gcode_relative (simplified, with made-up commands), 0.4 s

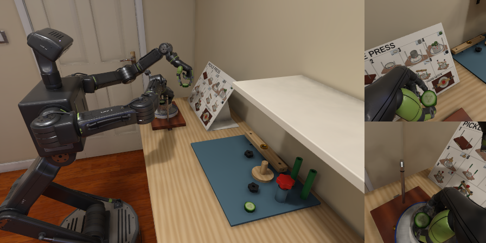R 492 253 97, -22 37 -90, 87 50 -1, 22, tips 15 20 124, 15 70 125, 6 44 72, -10 40 64, -21 39 57. L 623 199 212, -8 -42 -90, -99 16 1, 21, tips 15 -20 124, 15 -69 125, 6 -44 72, -10 -41 64, -21 -39 58. Base. Camera 331 -928 637, 20 84 -50, 97 -24 -1

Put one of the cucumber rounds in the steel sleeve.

T1 G91 G1 X0.0 Y0.0 Z0.0 A0.0 B0.0 C0.0 S25.1
T1 M100 (thumb) -0.5 -2.7 0.1
T1 M100 (index) 0.0 3.2 0.1
T2 G91 G1 X0.0 Y0.0 Z0.0 A0.0 B0.0 C0.0 S17.8
